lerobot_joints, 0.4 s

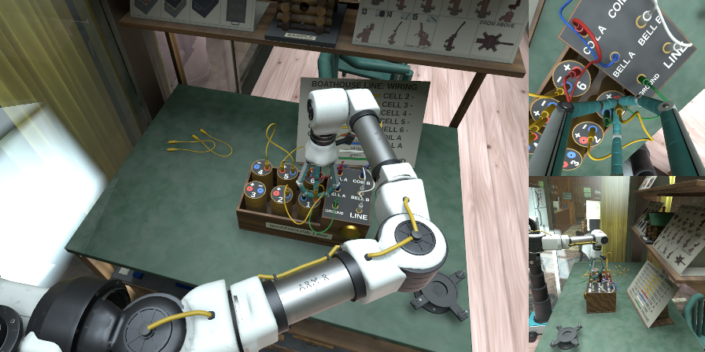R joints 92 65 -92 84 -89 94 14, 518 -397 186, -8 -1 -100, -99 -10 8, 6, tips 0 -6 199, 9 4 200, -11 7 200. Torso joints 448. Base. Camera -65 -389 992, 60 14 -78, 19 -98 -3
{"j1.pos": 91.7, "j2.pos": 64.9, "j3.pos": -91.8, "j4.pos": 84.2, "j5.pos": -88.9, "j6.pos": 93.9, "j7.pos": 13.7, "grip.pos": 4, "thumb_x.pos": 0.0, "thumb_y.pos": -6.2, "thumb_z.pos": 199.0, "index_x.pos": 9.2, "index_y.pos": 4.1, "index_z.pos": 199.8, "middle_x.pos": -10.8, "middle_y.pos": 6.5, "middle_z.pos": 199.5, "t1.pos": 448.2, "forward.pos": 0.0, "left.pos": 0.0, "turn_left.pos": 0.0}

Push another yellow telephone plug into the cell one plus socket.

{"j1.pos": 90.7, "j2.pos": 64.9, "j3.pos": -92.0, "j4.pos": 84.2, "j5.pos": -89.3, "j6.pos": 92.7, "j7.pos": 13.7, "grip.pos": 0, "thumb_x.pos": 0.0, "thumb_y.pos": -0.9, "thumb_z.pos": 197.0, "index_x.pos": -0.8, "index_y.pos": -0.1, "index_z.pos": 195.9, "middle_x.pos": -1.1, "middle_y.pos": 1.3, "middle_z.pos": 195.9, "t1.pos": 448.2, "forward.pos": 0.0, "left.pos": 0.1, "turn_left.pos": 0.0}
